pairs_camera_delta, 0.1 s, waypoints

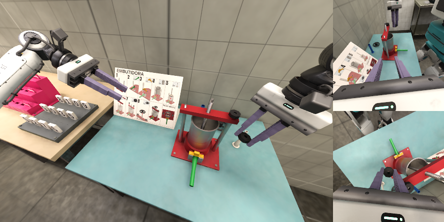R 258 86 364, -20 68 70, -59 -65 47, 34. L -170 -69 415, 81 48 32, -11 68 -73, 45. Base. Camera 561, 0 -73 -68

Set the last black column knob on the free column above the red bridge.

R: position x=-52 y=-47 z=-16 rotation rx=+1.4 ry=-4.6 rz=-4.6 grip=-34 | L: position x=+0 y=+0 z=+0 rotation rx=-0.1 ry=-0.4 rz=+0.6 | base forward=+0 left=+0 turn_left=+0.0
